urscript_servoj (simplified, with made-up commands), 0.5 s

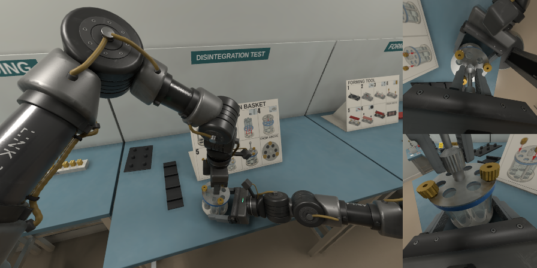R joints 64 39 -102 109 -3 -2 -120, 479 -16 16, 21 90 -39, 97 -22 0, 95. L joints 120 -8 -126 97 -47 24 -70, 479 -12 113, 0 1 -100, -100 -9 0, 24. Torso joints 753. Base. Camera 137 7 584, 80 7 -59, 9 -100 0
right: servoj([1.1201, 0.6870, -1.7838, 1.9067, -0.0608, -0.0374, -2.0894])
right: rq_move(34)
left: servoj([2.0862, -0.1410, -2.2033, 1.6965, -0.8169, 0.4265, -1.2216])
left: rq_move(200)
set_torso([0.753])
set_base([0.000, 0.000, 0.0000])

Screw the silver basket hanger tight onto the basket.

right: servoj([1.1222, 0.6876, -1.7837, 1.9080, -0.0632, -0.0364, -2.0868])
right: rq_move(57)
left: servoj([2.1047, -0.1500, -2.2321, 1.7023, -0.7724, 0.4345, -2.4409])
left: rq_move(254)
set_base([0.000, 0.000, -0.0004])
